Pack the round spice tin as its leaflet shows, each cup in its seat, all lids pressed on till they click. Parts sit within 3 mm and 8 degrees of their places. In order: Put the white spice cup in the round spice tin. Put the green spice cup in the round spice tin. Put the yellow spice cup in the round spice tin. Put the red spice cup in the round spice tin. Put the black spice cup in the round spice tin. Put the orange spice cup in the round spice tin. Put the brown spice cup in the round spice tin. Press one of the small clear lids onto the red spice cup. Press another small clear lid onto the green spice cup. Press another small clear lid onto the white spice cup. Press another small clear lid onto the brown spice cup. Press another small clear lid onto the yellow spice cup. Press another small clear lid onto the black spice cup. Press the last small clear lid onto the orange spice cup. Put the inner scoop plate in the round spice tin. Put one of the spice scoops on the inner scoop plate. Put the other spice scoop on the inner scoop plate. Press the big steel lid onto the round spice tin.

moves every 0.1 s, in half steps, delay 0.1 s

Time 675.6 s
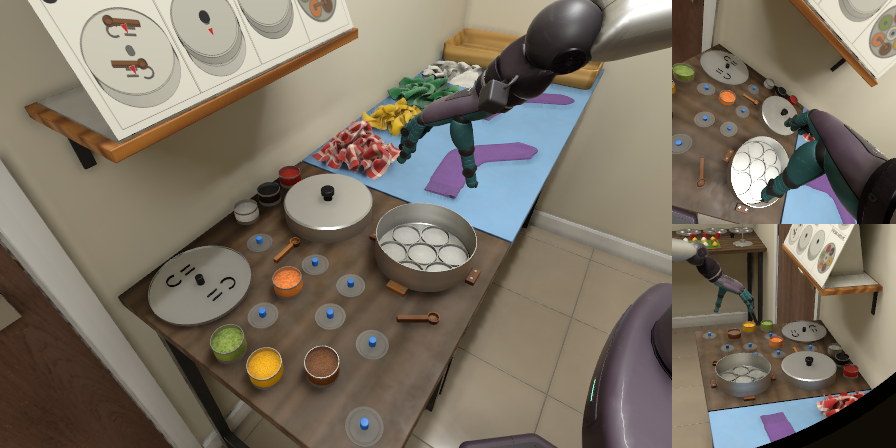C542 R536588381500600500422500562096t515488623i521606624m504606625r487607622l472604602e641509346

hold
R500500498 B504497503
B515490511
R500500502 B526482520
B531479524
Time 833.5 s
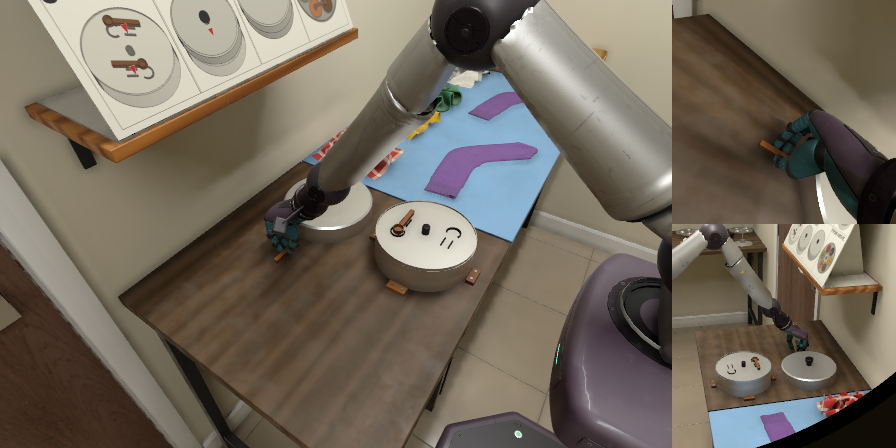C542 R468651401500600500419500558006t515536624i524556626m506557625r490540564l479539558e535528358

R502490500r500500497l501501497
R502472500r500500497
R502440500r500500497l500500498
R504406500r500500497l500500498
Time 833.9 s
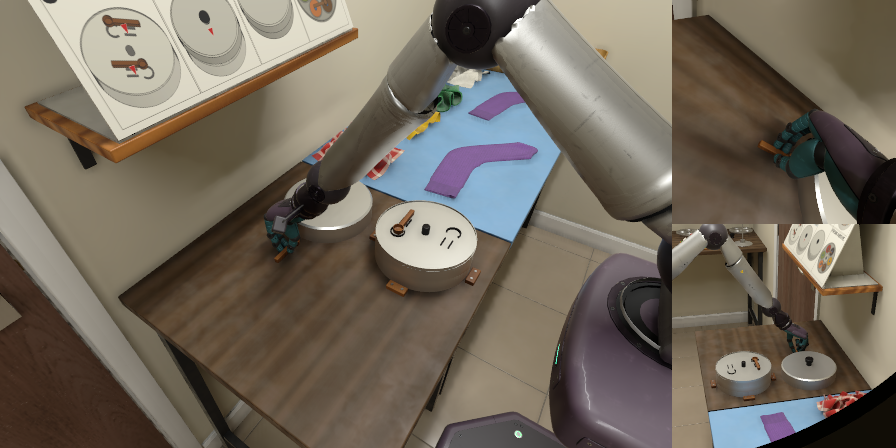C542 R468650401500600500419500558005t515536624i525556626m506557625r490540561l479540555e536527358

R520392497
R546396494r500501498l500501498
R580418489
R609444485
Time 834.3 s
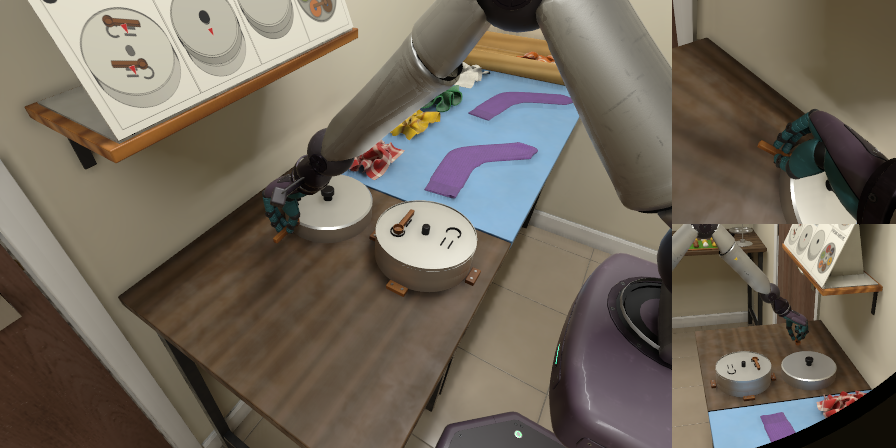C542 R471633401500600500419500558005t515536624i525556626m506557625r490540558l479540553e544516354

R631466482r499501499l500501499
R641482482498498498500
R643492482
R643496480r500501499
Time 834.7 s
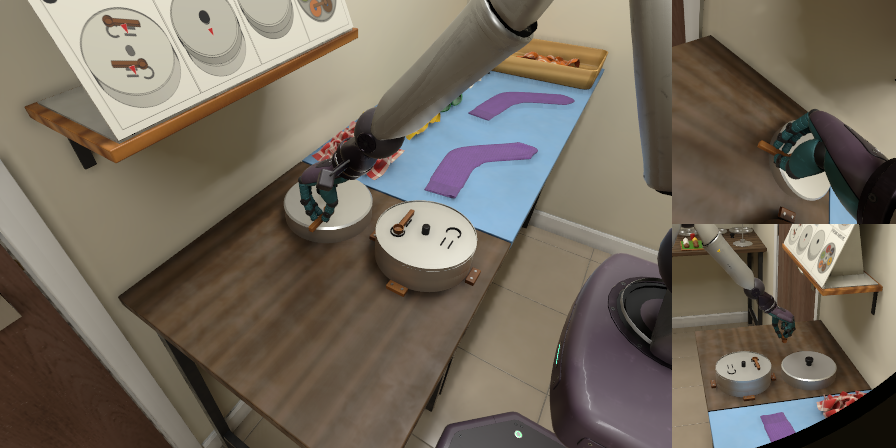C542 R491626399500600500419500558005t515536624i525556626m506557625r490542557l478542551e560504354

R643498480
R645498480498498500500
R645500480
R645500482
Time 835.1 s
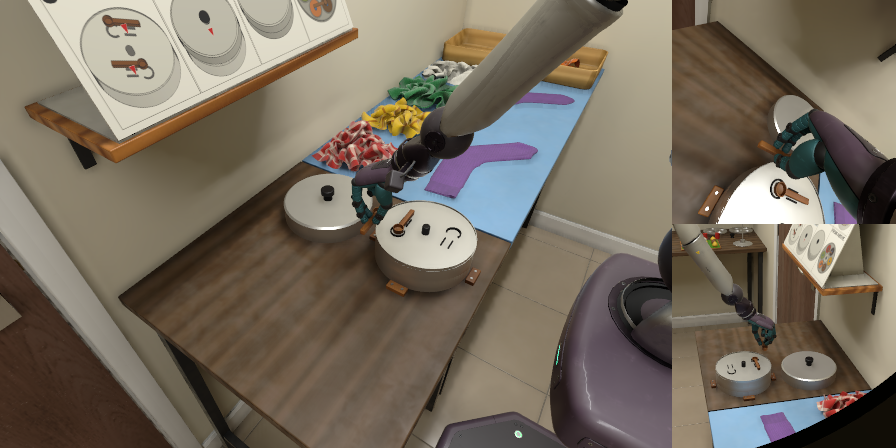C542 R516625395500600500418500557005t515536624i525556626m506557625r490542556l478542551e579499357

R639502482e620490495
R631504482
R607510483
R578516489
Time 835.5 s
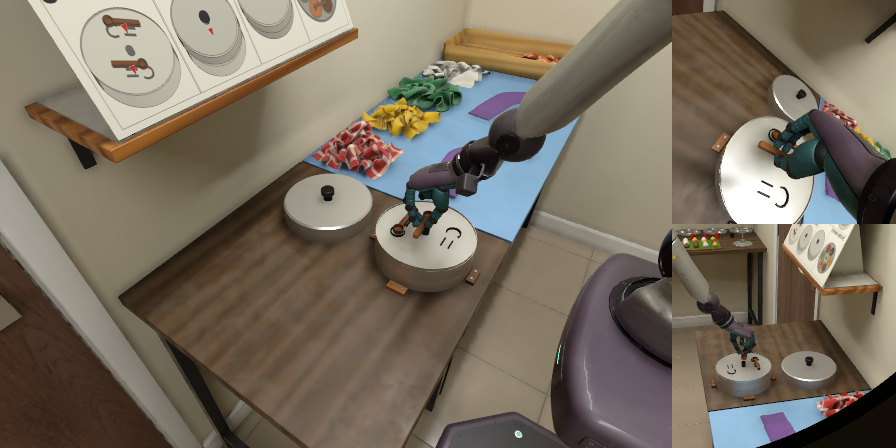C542 R542626392500600499418500557005t515536624i525556626m506557625r490542556l478542551e604497356

R544516494
R520512497
hold
hold
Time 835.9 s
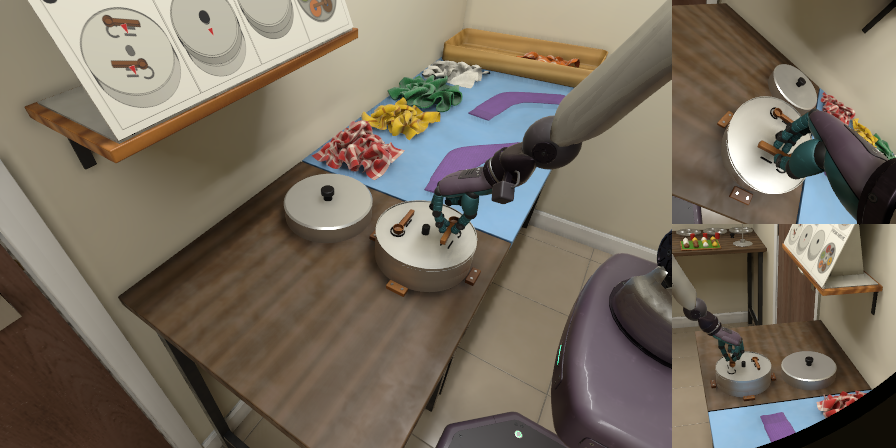C542 R550628391500600499418501557005t515536624i525556626m506557625r490542556l478542551e608498358

R502500500500498500500
hold
hold
hold
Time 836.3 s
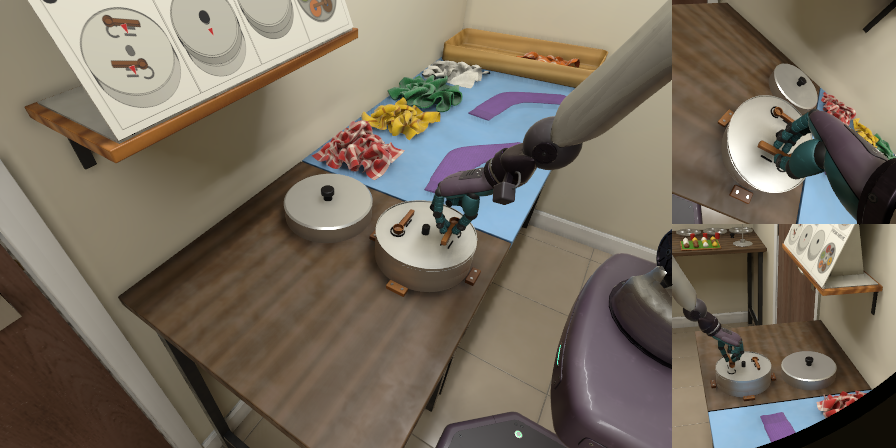C542 R550628391500600499417501556005t515536624i525556626m506557625r490542556l478542551e609498358

R500498498
hold
R500504498500504500500
R500514500500508502500
R500522500500510502500
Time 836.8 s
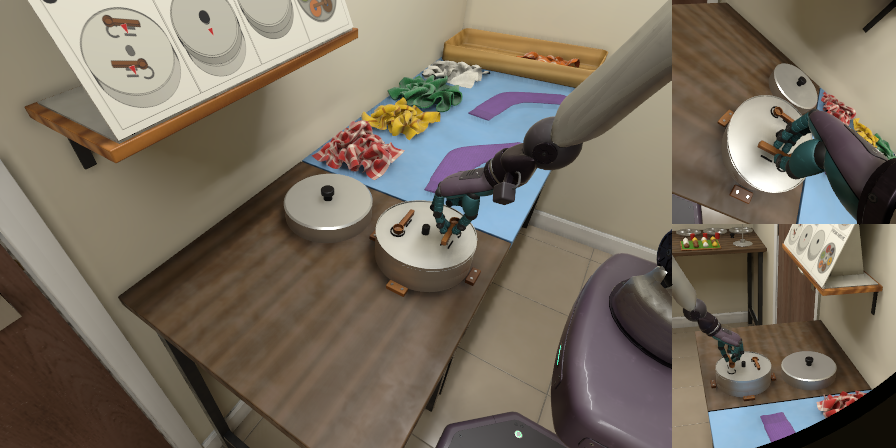C542 R550629391500600499418501557005t515536624i525556626m506557625r490542556l478542551e608498358

R502526500
R502522500
R502518500
R502510500502500500500
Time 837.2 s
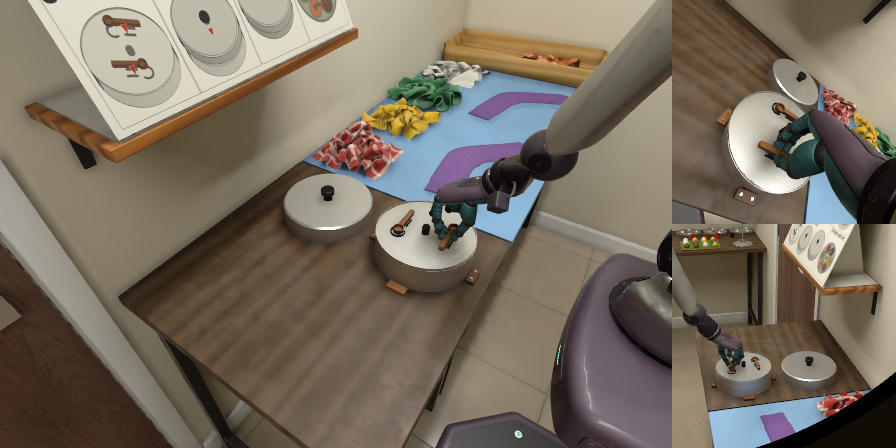C542 R550633391499600499420500560005t515536624i525556626m506557625r490542556l478542551e603499362

hold
hold
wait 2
Rt502511497m499494497r500501500
R500500498
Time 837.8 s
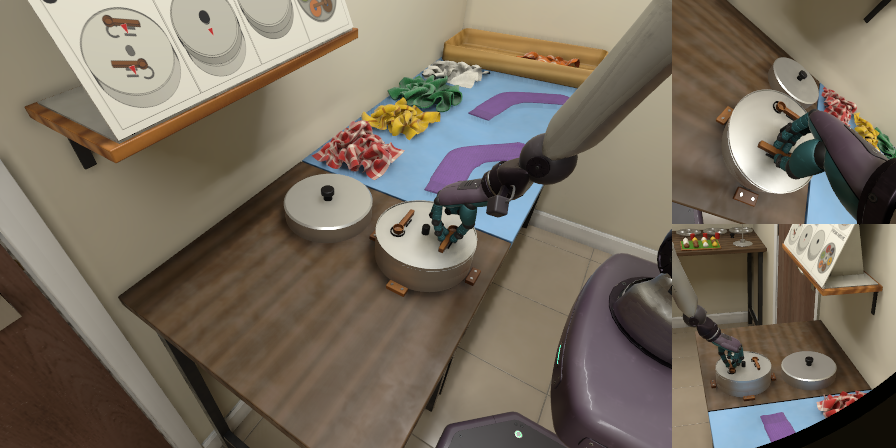C542 R550634391499600499420500560005t515536624i525556626m506557625r490542556l478542551e602500363

R498500498
hold
hold
hold
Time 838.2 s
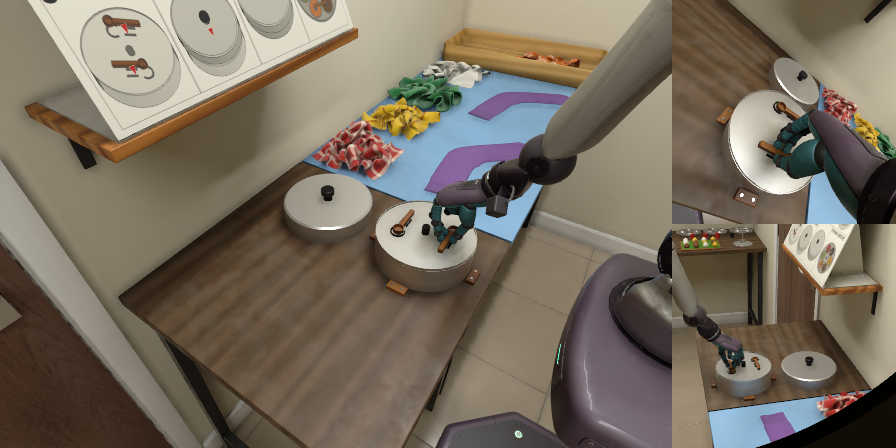C542 R550634391499600499420500560005t515536624i524556626m506557625r490543556l478542551e602500363

Rt502509497i498495498m500496498
R500496500t501503499i499498499m500499499
Rt500499500i500501500m500501500
R502492500t500497500i501503500m500503500
R500480500t500495500i501505500m500505500
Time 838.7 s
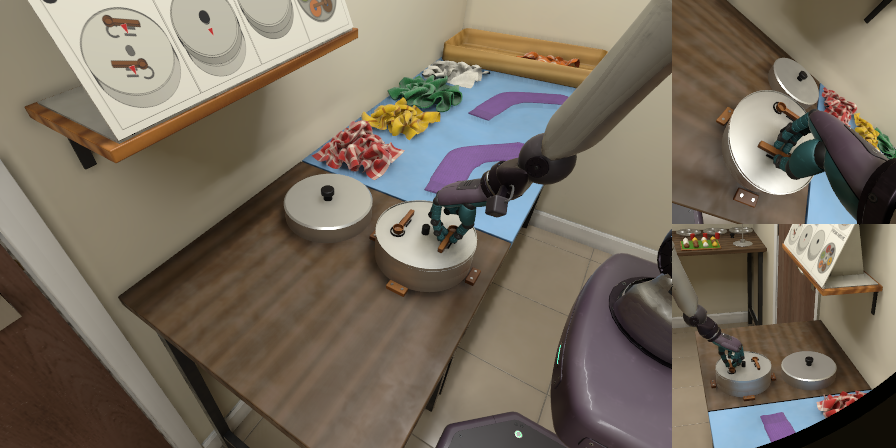C542 R550634391499600500420500560007t515534624i524556626m506557625r490543556l478542551e602500363

R494466502i500507500m500505500r500498503l501498502
R475456517t500498500i499505500m500503500r500499503l500498505
R449454534500498498500i499502500r500498507l500499504
R422462553r500499505l500499503
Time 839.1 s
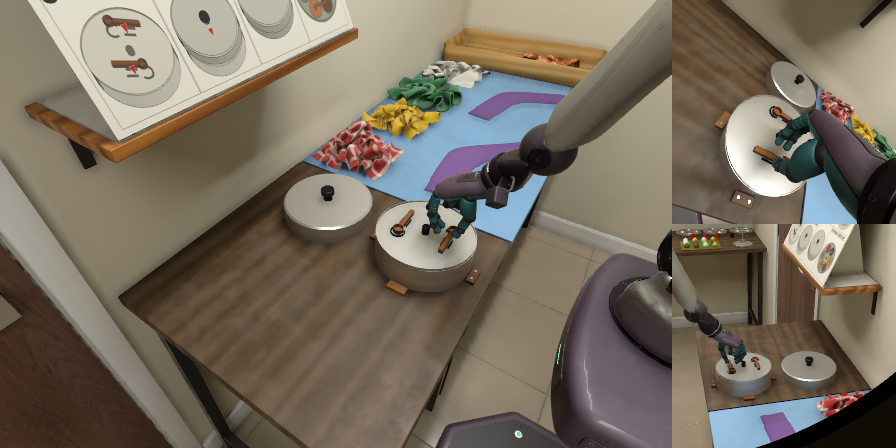C542 R547628393499600500420500560018t515530624i524563626m506563625r490542559l478540554e603497357

R405474564500496498500t500501500r500500504l500500502
R403484566500496500500r500500502
R411490562r500500502l501500502
R432494547l501500502
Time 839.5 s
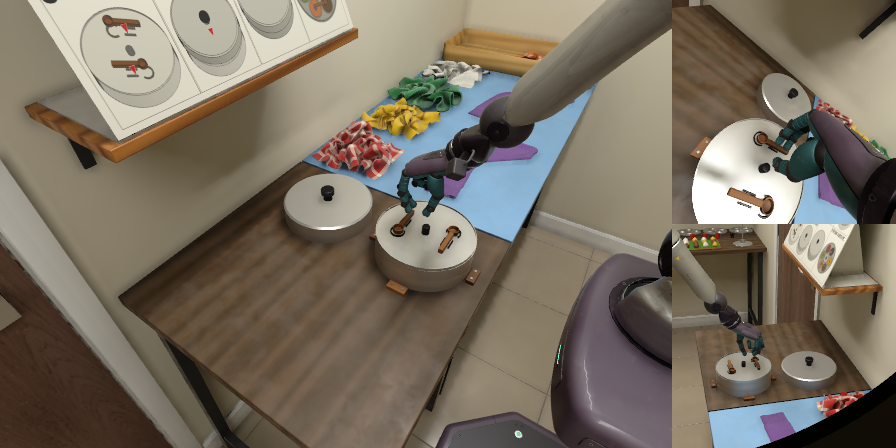C542 R534624402501600499419501558017t515531624i524563626m506563625r490541564l478540557e598499361

R453496532502498502500r500500502
R477498517l500500501
hold
hold
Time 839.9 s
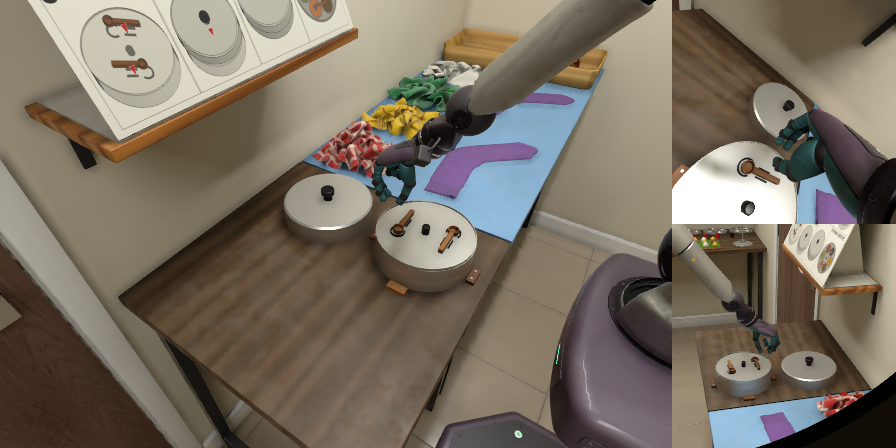C542 R524623409500600500418500557017t515531624i524563626m506563625r490541566l479539559e592502365

hold
hold
R500484500t500488500i500512500m501512500
R494470504500498500500t500487500m501513500
R475466519500492500500
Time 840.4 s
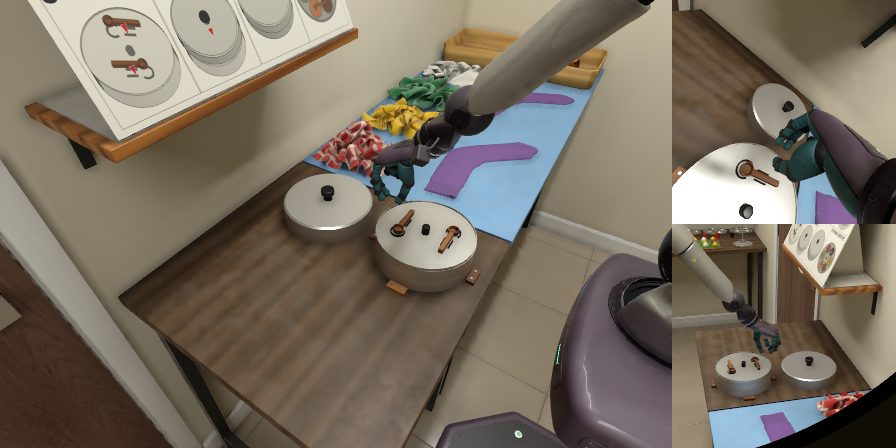C542 R523622409500600500418500557029t515525625i524569626m506569625r490541566l478539559e593501365

R454476536500484500500
R426498555500476500500
R411516568500470500500
R401530572500468500500
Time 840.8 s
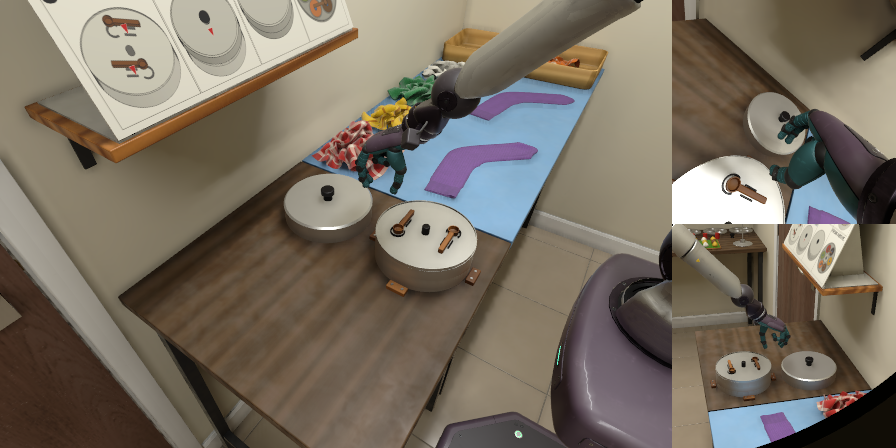C542 R516619414500600500414500551042t514518624i524575626m507576625r490541566l478539559e595505371

R401536574500468500500
R407536568500470502500
R419532562502474502500
R438524547502480502500
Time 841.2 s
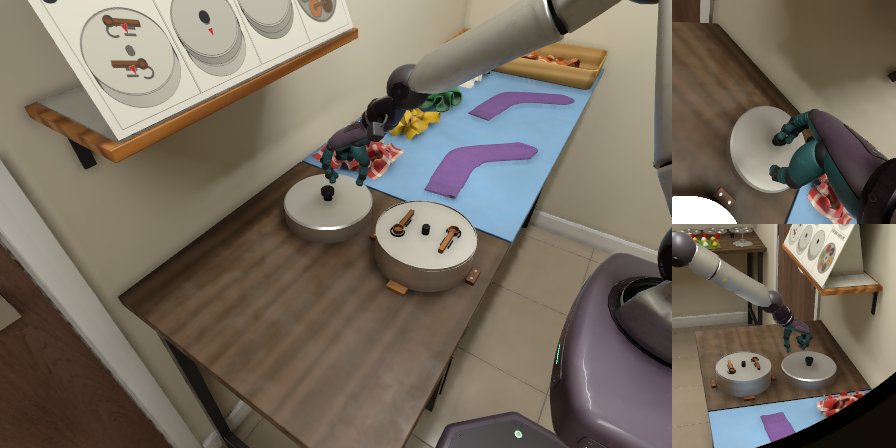C542 R499625427501600499406501533042t514518624i524575626m507576625r490541566l478539559e592523389

R457516530502486500500
R479508515
hold
hold
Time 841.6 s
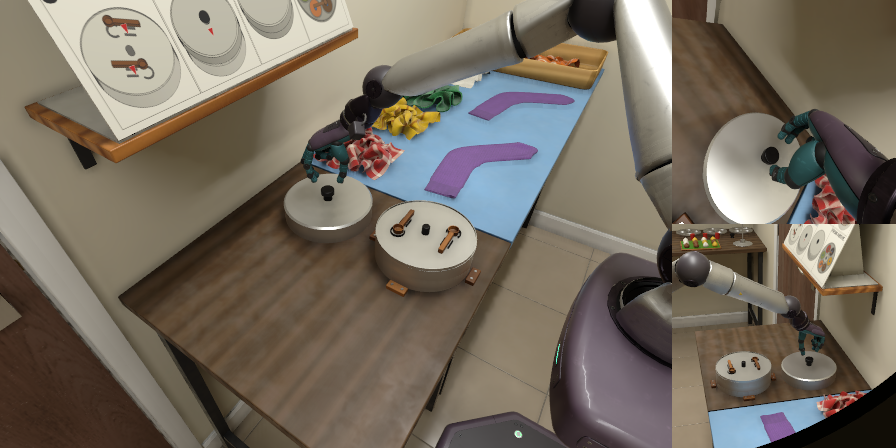C542 R490629434501600500403501524042t514518624i524575626m507576625r490541566l478539559e587535396

R502498498500500502500
hold
hold
R500498498
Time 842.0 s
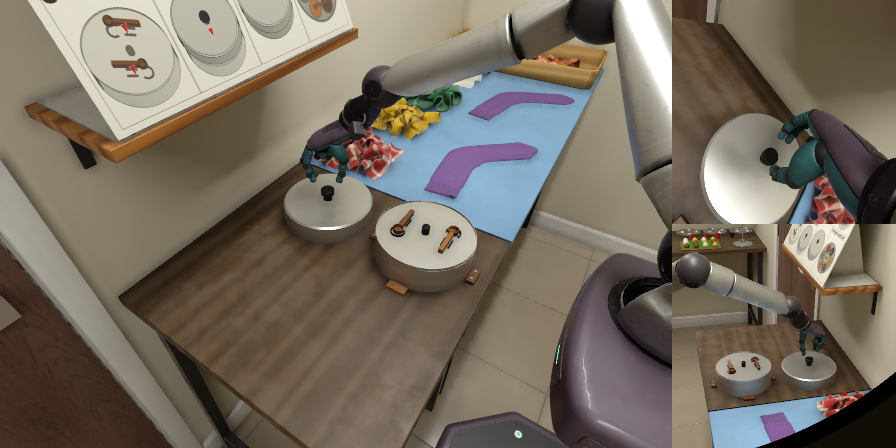C542 R490629434500600500403500524042t514518624i524575626m507576625r490541566l478539559e588535396

hold
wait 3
R502516498
R502536498
R502552498
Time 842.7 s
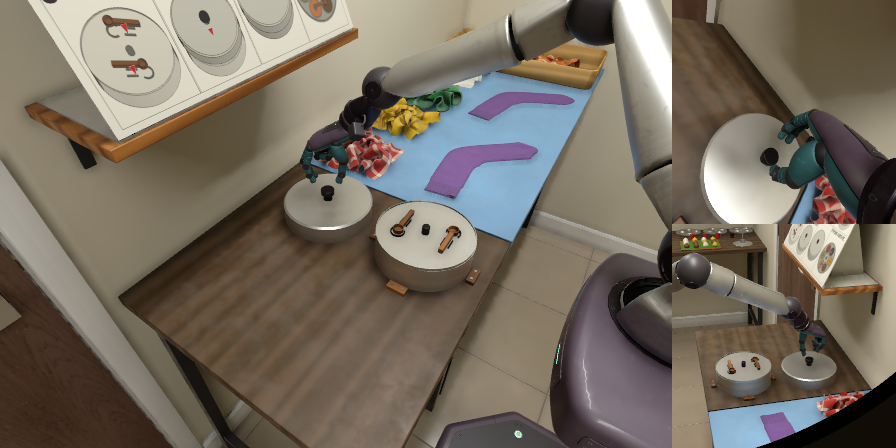C542 R490631434500600500403500523042t514518624i524575626m507576625r490541566l478539559e587536397

R502554498t501506500i500494500m500495500
R502544498
R500530498t500506500i500494500m500495500
Rt500505500i500494500m500495500
